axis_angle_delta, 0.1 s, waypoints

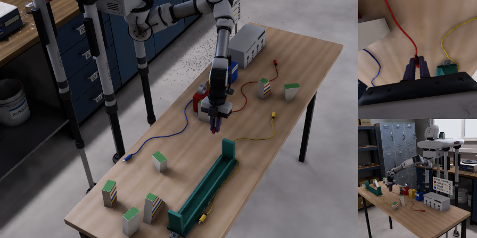R 677 -251 55, 0 -18 -98, 100 -4 0, 12. Base. Camera 1175 -1479 1296, -35 66 -67, 91 42 -6

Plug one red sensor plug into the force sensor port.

position: -0.6 1.1 0.7; rotation: 0.10 -0.05 -0.99 13.1; gripper: 0.0
base: 0.0 0.0 0.0
